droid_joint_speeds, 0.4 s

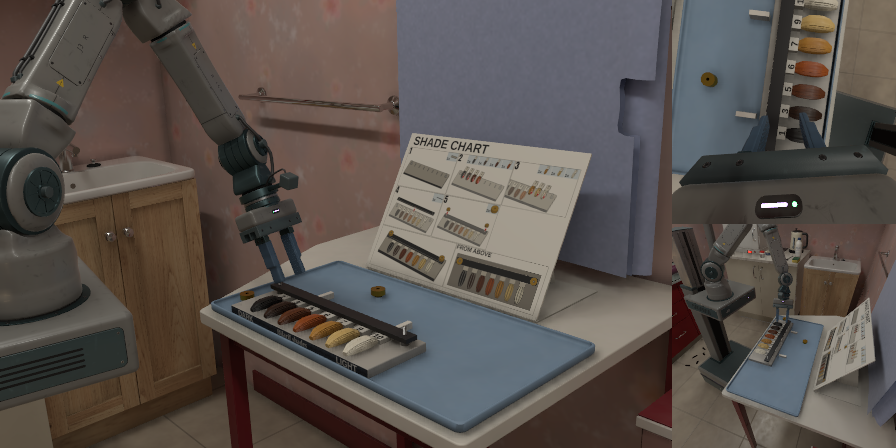R joints -38 38 -24 123 -24 23 -72, 486 40 86, 13 -38 -92, -93 -37 2, 43. Torso joints 541. Base. Camera -50 -1037 510, 49 83 -27, 85 -52 -5

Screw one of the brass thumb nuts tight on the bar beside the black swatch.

[0.80, -0.04, 1.08, 0.01, 0.45, -0.05, -0.79, 0.61, 0.000, 0.000, 0.000, 0.000]
